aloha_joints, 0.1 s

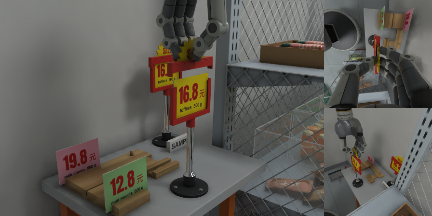R joints -1 -3 -8 88 -34 107 -34, 498 -62 290, 11 -2 -99, 98 -14 11, 0, tips 0 -11 176, 30 9 178, 0 9 178, -30 9 178. Torso joints 521. Base. Camera 166 504 363, 55 -78 -28, -82 -58 0
[-0.009, -0.045, -0.144, 1.536, -0.599, 1.863, -0.588, 0.00, 0.000, -0.011, 0.176, 0.030, 0.009, 0.178, 0.000, 0.009, 0.178, -0.030, 0.009, 0.178, 0.521, 0.000, 0.000, 0.000]

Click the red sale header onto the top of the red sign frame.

[-0.008, -0.043, -0.144, 1.533, -0.604, 1.874, -0.596, 0.00, 0.000, 0.010, 0.165, 0.030, -0.004, 0.173, 0.000, -0.001, 0.173, -0.030, -0.003, 0.173, 0.521, 0.000, 0.000, 0.000]
